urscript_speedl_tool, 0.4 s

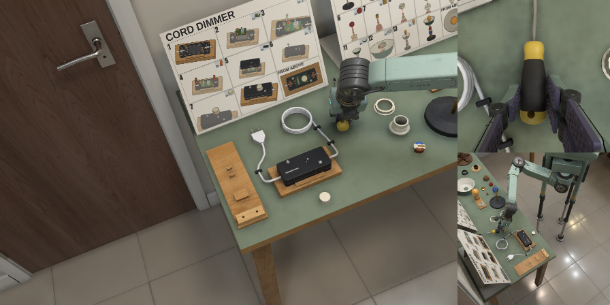R 172 934 765, 0 94 35, 100 0 -1, 33. Base. Camera 966, -12 80 58, 99 15 0

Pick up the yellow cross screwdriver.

speedl(in_tool([0.023, -0.001, -0.063, 0.00, 0.00, 0.00]), a=5)
rq_move(255)
set_base([0.000, 0.000, 0.000])
